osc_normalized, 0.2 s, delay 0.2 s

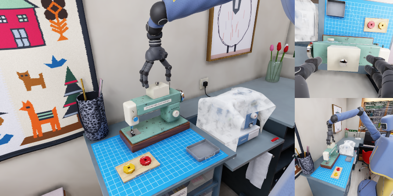R 772 116 1148, -1 0 -100, -7 100 0, 119, tips 0 -72 177, 15 70 178, -15 70 178. Camera -26 539 1447, 84 -38 -40, -44 -90 -7

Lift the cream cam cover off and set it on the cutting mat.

[0.000, 0.001, -0.072, 0.000, 0.000, 0.000, -0.58, 0.000, 0.000, 0.000, 0.000, 0.000, 0.000, 0.000, 0.000, 0.000]
